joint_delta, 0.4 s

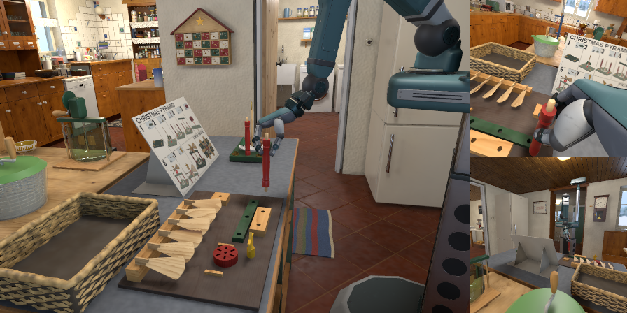R joints -44 45 124 -34 42, 412 389 180, -10 46 -88, 98 21 0, 14, tips 15 30 124, 24 59 125, 6 60 125. Torso joints 800. Base. Camera -15 1165 479, 54 -77 -34, -83 -56 -3

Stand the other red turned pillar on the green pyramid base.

R613473565461502486t500515495i498493498m500493497 B500500500
